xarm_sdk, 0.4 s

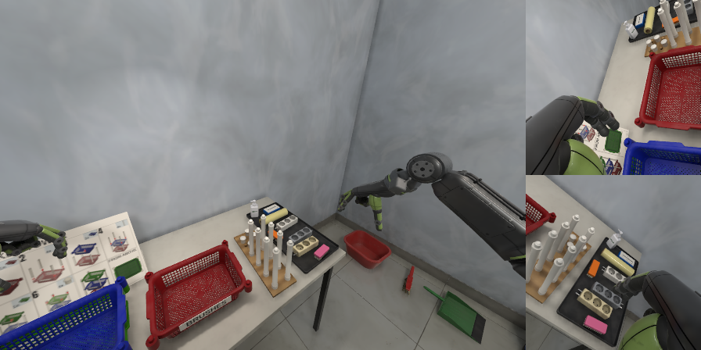R 472 -419 389, 0 2 -100, 93 37 1, 96, tips 15 -12 123, 23 106 124, 6 106 125, -10 40 66, -21 39 60. L 477 381 403, -1 0 -100, -85 52 0, 65, tips 15 -7 124, 24 -86 125, 6 -87 125, -10 -40 66, -21 -39 60. Base. Head -14 24. Camera 112 -22 728, 89 -22 -41, -24 -97 0
right.set_servo_cartesian([471.6, -419.4, 389.1, 179.6, -1.1, 111.8])
right.set_gripper_position(850)
right.move_thumb(15.1, -12.3, 123.0)
right.move_index(23.2, 105.5, 124.3)
right.move_middle(5.9, 106.3, 125.3)
right.move_ring(-9.6, 40.3, 66.2)
right.move_little(-21.3, 39.4, 59.6)
left.set_servo_cartesian([477.0, 381.5, 403.4, 179.8, -0.2, -121.5])
left.set_gripper_position(577)
left.move_thumb(15.2, -6.7, 124.3)
left.move_index(23.8, -86.5, 125.3)
left.move_middle(5.8, -87.2, 125.4)
left.move_ring(-9.8, -39.8, 65.8)
left.move_little(-21.0, -38.8, 59.7)
base.move(0.0, 0.0, 0.0)
head.move(-14.0, 23.9)

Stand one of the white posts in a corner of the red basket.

right.set_servo_cartesian([481.6, -407.7, 385.3, 180.0, 0.1, 115.1])
right.move_thumb(14.9, -12.0, 123.1)
right.move_index(23.1, 105.6, 124.3)
right.move_ring(-9.7, 40.5, 66.2)
right.move_little(-21.1, 39.4, 59.6)
left.set_servo_cartesian([476.9, 381.2, 403.3, 179.8, -0.3, -121.5])
left.set_gripper_position(579)
left.move_thumb(15.2, -6.4, 124.3)
left.move_index(23.9, -86.2, 125.3)
left.move_ring(-9.8, -40.0, 66.0)
left.move_little(-21.2, -39.1, 59.8)
